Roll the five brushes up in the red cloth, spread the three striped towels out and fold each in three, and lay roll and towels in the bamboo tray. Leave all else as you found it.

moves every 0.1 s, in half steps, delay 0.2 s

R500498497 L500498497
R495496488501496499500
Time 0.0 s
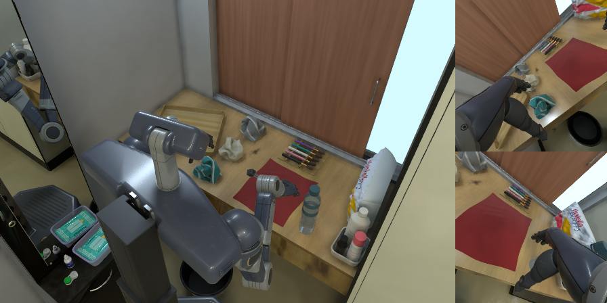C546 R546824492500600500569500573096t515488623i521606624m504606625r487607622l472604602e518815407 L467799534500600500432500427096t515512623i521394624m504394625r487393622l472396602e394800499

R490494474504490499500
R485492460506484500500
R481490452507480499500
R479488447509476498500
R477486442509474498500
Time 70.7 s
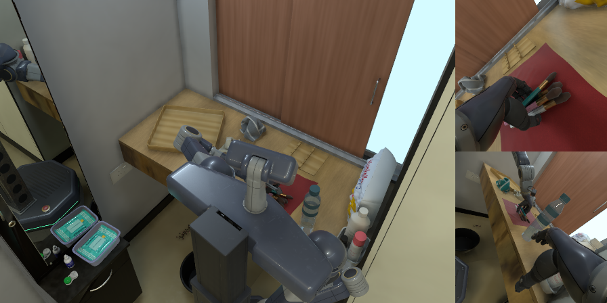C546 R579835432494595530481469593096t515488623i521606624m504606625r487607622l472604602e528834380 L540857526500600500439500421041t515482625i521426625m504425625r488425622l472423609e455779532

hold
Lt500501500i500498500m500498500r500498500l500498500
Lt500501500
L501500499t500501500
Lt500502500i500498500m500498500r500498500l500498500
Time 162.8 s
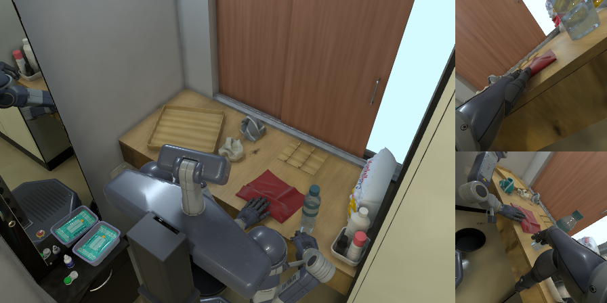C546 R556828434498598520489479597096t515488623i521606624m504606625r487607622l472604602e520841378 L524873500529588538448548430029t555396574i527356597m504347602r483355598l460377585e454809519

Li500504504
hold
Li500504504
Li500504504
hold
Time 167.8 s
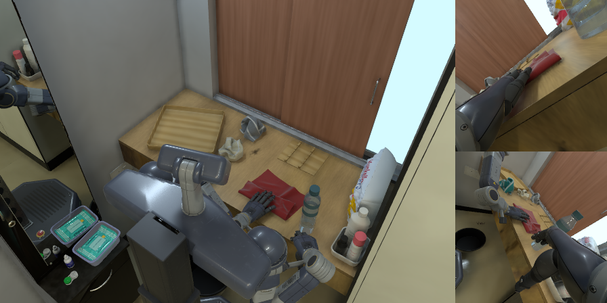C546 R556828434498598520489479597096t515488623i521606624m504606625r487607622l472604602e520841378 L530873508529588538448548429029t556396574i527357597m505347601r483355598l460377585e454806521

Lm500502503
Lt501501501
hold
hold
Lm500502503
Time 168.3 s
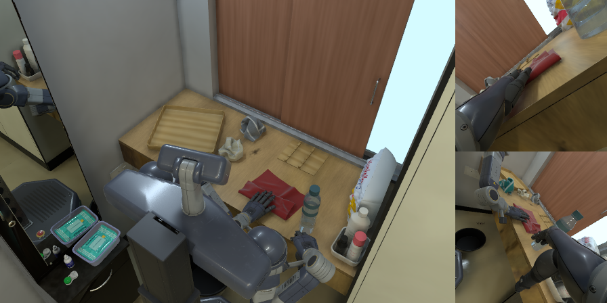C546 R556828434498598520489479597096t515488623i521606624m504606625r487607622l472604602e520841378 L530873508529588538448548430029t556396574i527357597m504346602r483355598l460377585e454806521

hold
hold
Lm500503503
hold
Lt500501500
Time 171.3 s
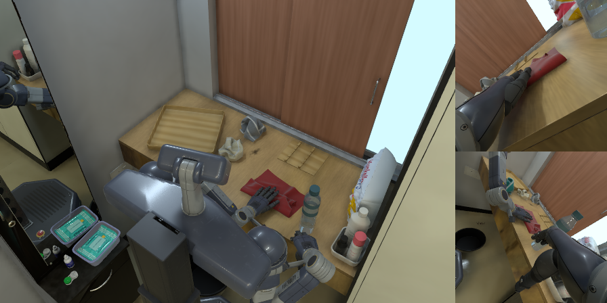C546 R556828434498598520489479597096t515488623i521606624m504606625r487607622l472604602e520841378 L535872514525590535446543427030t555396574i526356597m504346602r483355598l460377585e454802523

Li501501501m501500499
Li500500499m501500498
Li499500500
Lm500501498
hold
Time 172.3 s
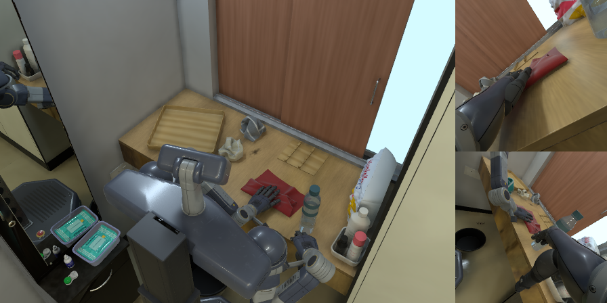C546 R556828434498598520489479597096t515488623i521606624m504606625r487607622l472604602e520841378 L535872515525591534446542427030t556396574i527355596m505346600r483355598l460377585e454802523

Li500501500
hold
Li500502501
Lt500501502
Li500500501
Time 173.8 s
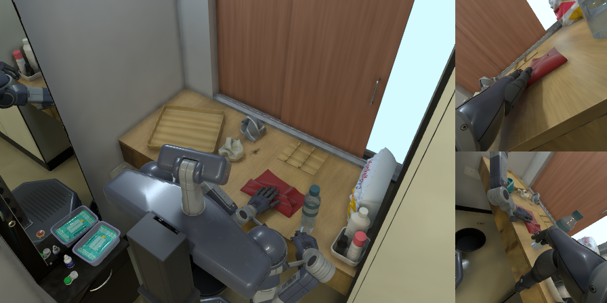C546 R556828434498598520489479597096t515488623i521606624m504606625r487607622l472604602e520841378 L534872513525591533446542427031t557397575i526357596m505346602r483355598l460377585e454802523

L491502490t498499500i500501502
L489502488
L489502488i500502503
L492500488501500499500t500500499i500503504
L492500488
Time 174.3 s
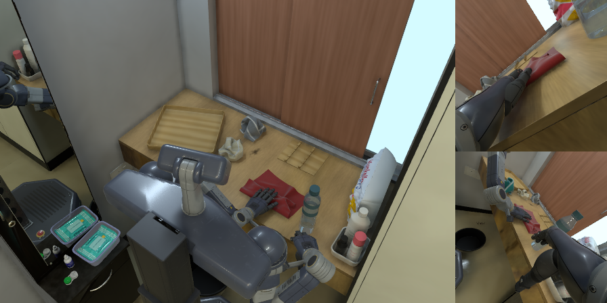C546 R556828434498598520489479597096t515488623i521606624m504606625r487607622l472604602e520841378 L532872511525591534446542427031t555396575i526355595m505346602r483355597l460377585e453804523

L491502487t501500499
L491502490i501503504e506498500
L491502490i501504505e506498500
L492502488r499501501
L492502488i500505505
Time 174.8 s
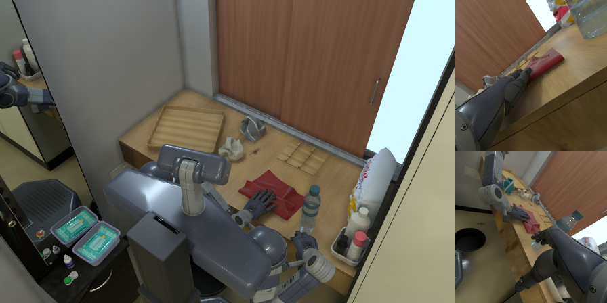C546 R556828434498598521489479597096t515488623i521606624m504606625r487607622l472604602e520841378 L530872508526590535446543428031t556396574i527355595m505346602r483354596l460377585e454804522

L491502490501500501500i500505505r499502502
L491502490i500504504
L492502488
L492502488
L491502490i500502502
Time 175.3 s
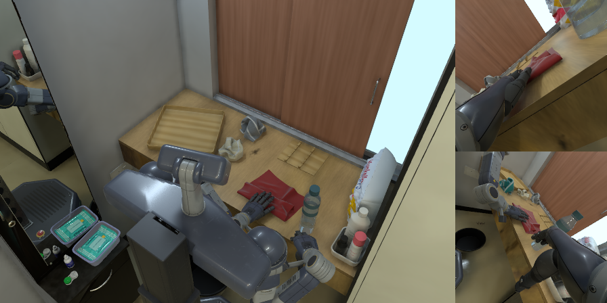C546 R556828434498598521489479597096t515488623i521606624m504606625r487607622l472604602e520841378 L528872506526590536447544428030t556396574i527357598m505346601r482355597l460377585e454806522

L491502490500502500500m500502502r501499500
L492502488i499501501
L492502488m500502503
L493502493
hold
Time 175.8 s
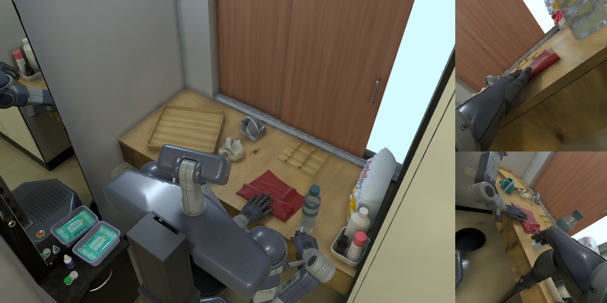C546 R556828434498598520489479597096t515488623i521606624m504606625r487607622l472604602e520841378 L526872503527589536446545429030t556396574i527357598m504346601r483355598l460377585e454807521

hold
Lm500502502
L499500499
L499494499i500501502m500501500
L500484500m500502502
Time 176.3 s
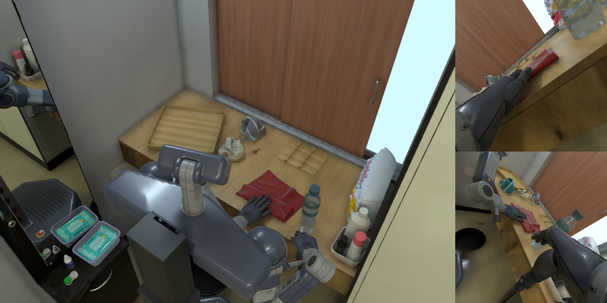C546 R556828434498598520489479597096t515488623i521606624m504606625r487607622l472604602e520841378 L526872502527589536446545429030t556396574i526357597m504346602r483355598l460377585e453807521

L500476503i500501501m500501501
L499472501i500499498m500499500e501484507
L499456499494500503500m500499499e499474514
L501432499490500507500e492464521
L501418501487498509500e488462522
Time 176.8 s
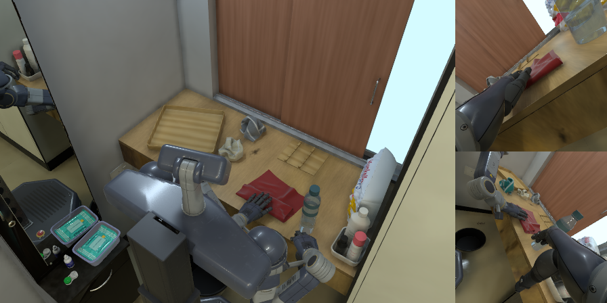C546 R556828434498598520489479597096t515488623i521606624m504606625r487607622l472604602e520841378 L526867502526590535446544428029t556396574i526357598m504347602r483355598l460377585e453803523

L499418501485498511500m500501500e489460521
L499442499491500508500m500501500
L499476499497502503500m500496495
L499496499
L499500499500500500500
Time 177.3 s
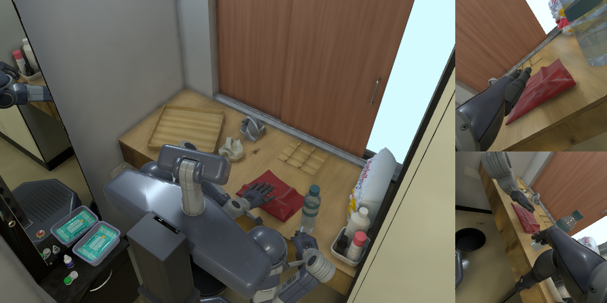C546 R556828434498598520489479597096t515488623i521606624m504606625r487607622l472604602e520841378 L526849502519595526444532424027t556396574i526356596m504352608r483355598l460377585e451795527

hold
Lm500501500
hold
Lm500497496
hold
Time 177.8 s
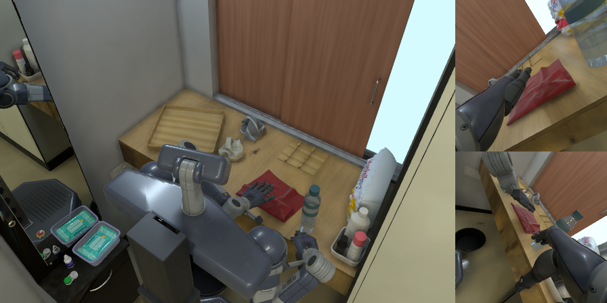C546 R556828434498598520489479597096t515488623i521606624m504606625r487607622l472604602e520841378 L526849502519595525443531424027t556396574i526356596m504351608r483355598l460377585e451795527

Lm500494493
hold
hold
hold
Lm500501500
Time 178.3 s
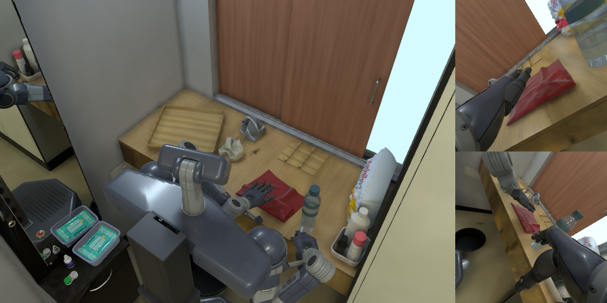C546 R556828434498598520489479597096t515488623i521606624m504606625r487607622l472604602e520841378 L526849502519595525443532424028t556396574i526356596m504350606r483355598l460377585e451795527

Lm500497496
hold
hold
hold
hold
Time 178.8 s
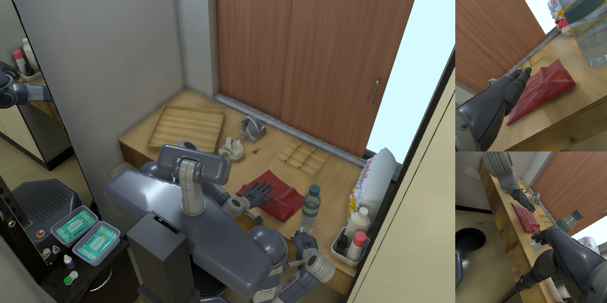C546 R556828434498598520489479597096t515488623i521606624m504606625r487607622l472604602e520841378 L526849502519595525443532424028t556396574i526356596m504350606r483355598l460377585e451795527

Lm500501500
hold
Lt506504502i500503504
Lt521524515i498512513m500503502r500502502l500501501
Lt519554534i496522520m500517510r502510510l502504505
Lt493580546i495530522m500531514r504525519l505507508
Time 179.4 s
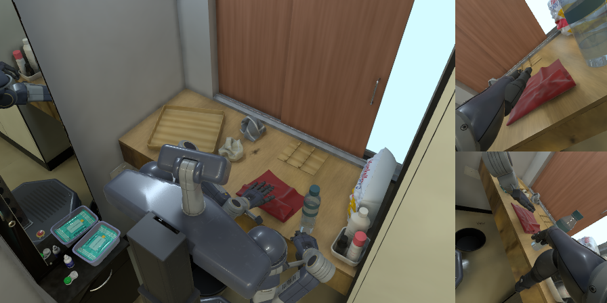C546 R556828434498598520489479597096t515488623i521606624m504606625r487607622l472604602e520841378 L526849502519595525443532424029t563401577i526360601m504355611r483356598l460377585e451795527

Lt447591537i497522514m500533511r504527518l509513513
Lt446567518i498517508m500520504r503522512l509514512
Lt462538502m500510501r501514506
Lt487516497r501510503l503506504
Lt491506498i500501501
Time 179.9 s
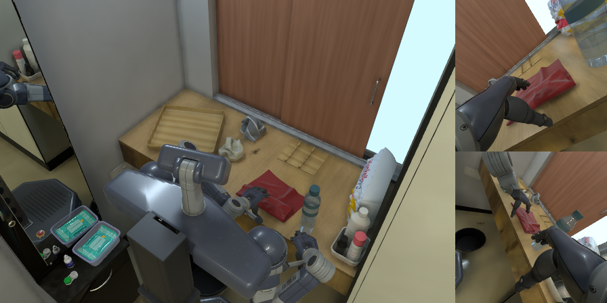C546 R556828434498598520489479597096t515488623i521606624m504606625r487607622l472604602e520841378 L526849502519595525443532424096t524507625i521393623m504391625r487387620l470393600e451795527

Lt493500500i500502501m500503500r500505500l501502502
L505500509496500504500t495500500i500501501m500501500r500501500l501501501
L514500522488500508500
L520498528484500512500
L521498529484500512500
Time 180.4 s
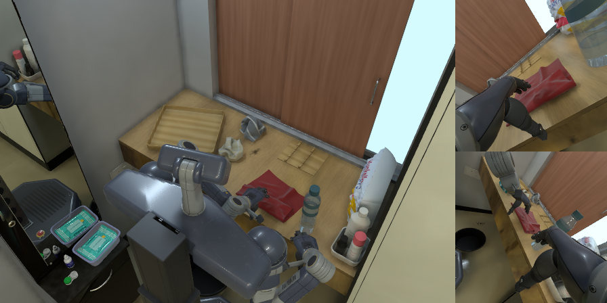C546 R556828434498598520489479597096t515488623i521606624m504606625r487607622l472604602e520841378 L527849503517596523442528423096t515511623i521395624m504394626r488394621l472396603e450795528

L521498529484500512500e498480507
L521498529484500512500
L520498528484500512500
L520498528485500511500
L515506519490500507500
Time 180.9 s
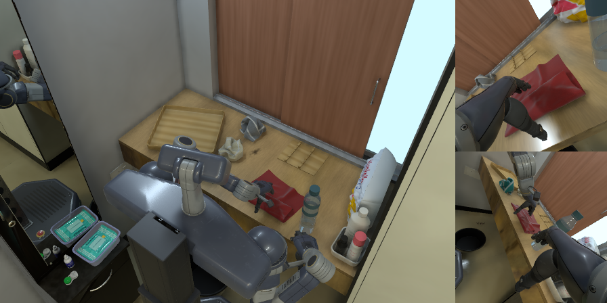C546 R556828434498598520489479597096t515488623i521606624m504606625r487607622l472604602e520841378 L533849511505600507440508420096t515512623i521396625m504394626r488394622l472396603e449791529

L505516506
L499524499
L496526498500500500500e500508497
L497526500e501504499
L500524500
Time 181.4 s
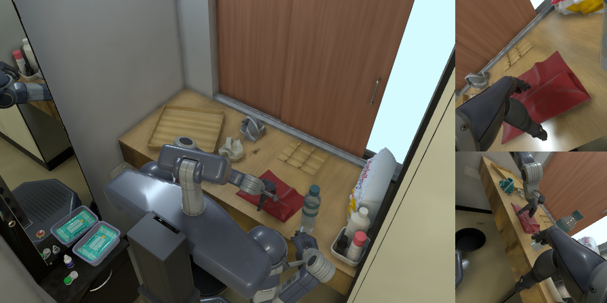C546 R556828434498598520489479597096t515488623i521606624m504606625r487607622l472604602e520841378 L535854514500600500440500420096t515512623i521396625m504394626r488394622l472396603e449791529

L499516499
L499506499
hold
hold
hold
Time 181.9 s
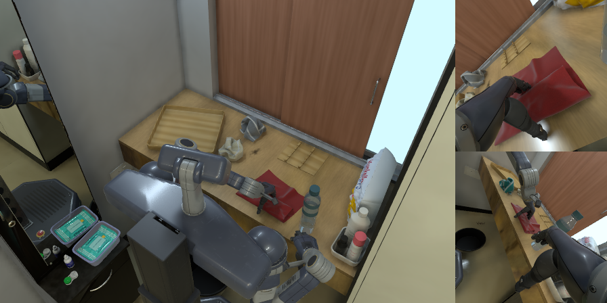C546 R556828434498598520489479597096t515488623i521606624m504606625r487607622l472604602e520841378 L535858514500600501440500420096t515512623i521396625m504394626r488394622l472396603e450793529

hold
hold
L500498500
hold
hold
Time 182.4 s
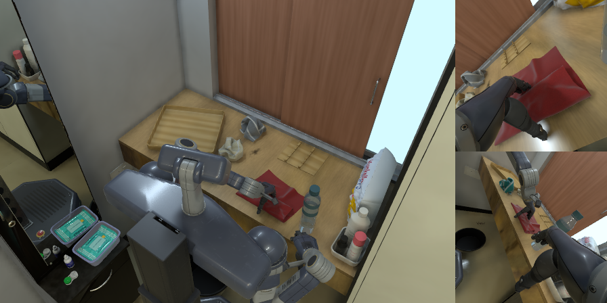C546 R556828434498598520489479597096t515488623i521606624m504606625r487607622l472604602e520841378 L535858514500600501440500420096t515512623i521396625m504394626r488394622l472396603e450793529

hold
L496498496t500499500i500501500m500501499r500502500l500501501
L495498494t500497501m500501500r500505500l500503502
L493500493t500490502i500505501m500504500
L493500493t500494501i500501499m500506500r500505500l500503501
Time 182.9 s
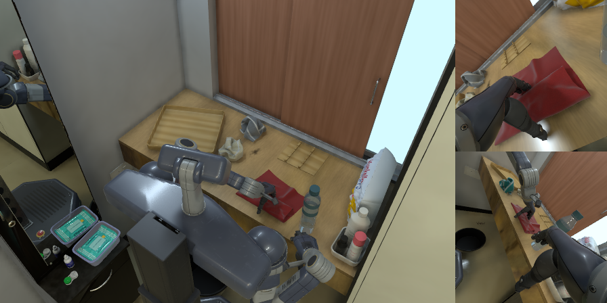C546 R556828434498598520489479597096t515488623i521606624m504606625r487607622l472604602e520841378 L535858514500600501440500420096t515511623i521399626m504395625r488395622l472397603e450793529

L493498493l500502501
L493498493t500498499m500505500r500504500l500503501
L495500494t500498500m499504500r500503500
L495500494t500496500i501500498m499505500r500505500l500502501
L493498493t500496500i500494498m500501500r500503500l499499500
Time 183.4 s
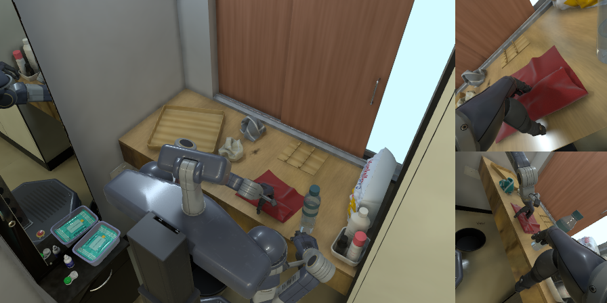C546 R556828434498598520489479597096t515488623i521606624m504606625r487607622l472604602e520841378 L533858512500600501440501420084t515503624i520405627m504402625r488402621l473405607e449793528

L493498493t500492501i500497499m500501500
L495500491t500497500i500501499m500504500r500503500l500501501
L495500491t500496500i500509500m500505500r500505500l500504502
L495498494i500510499m500505500r500505500
L495498494t500497499i500508499m500505500r500505500l500504501
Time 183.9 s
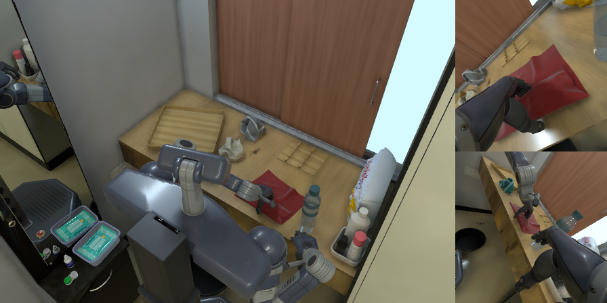C546 R556828434498598520489479597096t515488623i521606624m504606625r487607622l472604602e520841378 L532858511500600501440500420077t515496625i521404626m504406625r488407621l472406607e449794528

L493500493t500497500i500504500m500505500r500504500l500503501
L493500493t500497500m500501500r500506500l500503500
Lt500489500i500505500m500503500r500506500l500502499
Lt500484500i500508500m500504500
Lt500483499
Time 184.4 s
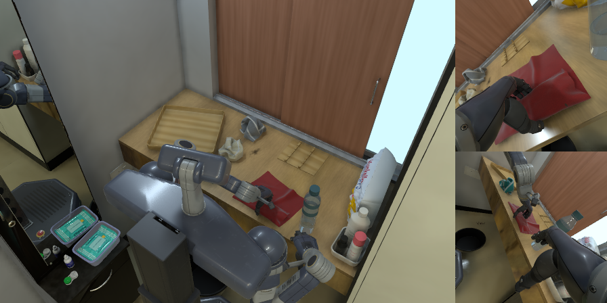C546 R556828434498598520489479597096t515488623i521606624m504606625r487607622l472604602e520841378 L531858509500600501440501420068t515495624i521412625m504411625r488413621l473415610e448794528

Lt500488499i500507500m500505500r500505500l499503499
Lt500494499m500505500r500506500l500505500
L499498499501500499500t500496500l500505500
Lt500498500i500505500r500501500l500503500
Lt500498500i500503500l500502500
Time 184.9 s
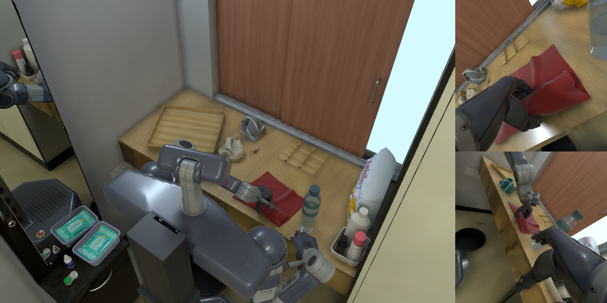C546 R556828434498598520489479597096t515488623i521606624m504606625r487607622l472604602e520841378 L531858509500600501440501420052t515485624i521418625m504418625r488420622l473420609e448794528

Lr500501500l500502500
Lt500498500r499500500
Lm500501500
Lt500498500i500502500
L497500497499500501500t500499500i500501500m501500500l500498501
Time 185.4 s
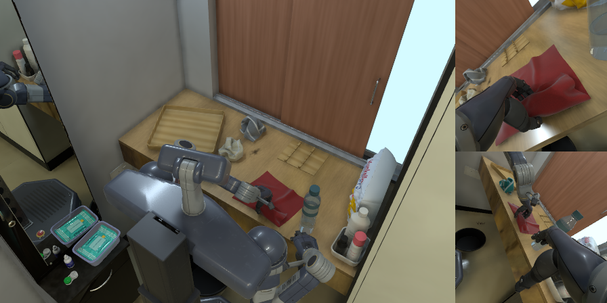C546 R556828434498598520489479597096t515488623i521606624m504606625r487607622l472604602e520841378 L531858509501600501440501420053t515487625i521418625m504418625r487420622l472422609e448794528

L495498494497500503500t500500499m500501500r501499500l500497500
L493496493496500504500t500507500i500494500m500494500r501492500l500489500
L493496493t500504500i500498500m500497500r500496500l501491500
L493496493496500501500t500509500i500492500m500492500r500492500l500490499
L492498491t500502500i501500500m500499500r499500500l500499500
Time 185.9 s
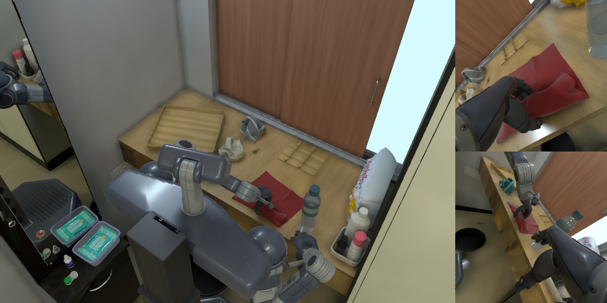C546 R556828434498598520489479597096t515488623i521606624m504606625r487607622l472604602e520841378 L530857508498600499440498420061t515491624i521415625m504415625r488414622l472412609e448794528

L493498490t500506500i500494500m500494500r500494500l500496498e501494501
L493498490t500501500i500499500m500499500r500499500l500499500
L493498493t500503500i500496500m500497500r500496500l500496499
L495500494t500501500i500499500m500500499r500499500l500498499
L495500494m500500499
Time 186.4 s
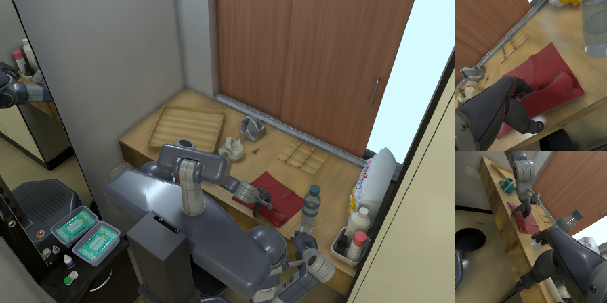C546 R556828434498598520489479597096t515488623i521606624m504606625r487607622l472604602e520841379 L528857506498600497440496420071t515496624i521410626m504410625r487410622l473408608e448794528

Lt500499500m500501500l500501500
L497498497t500497500r500506500l499502500
L496498496t501492500i500503500m500502500l499501500
Lt500498500i500501500m500501500
Lt500493500i500504500m500503500r500503500l499499499
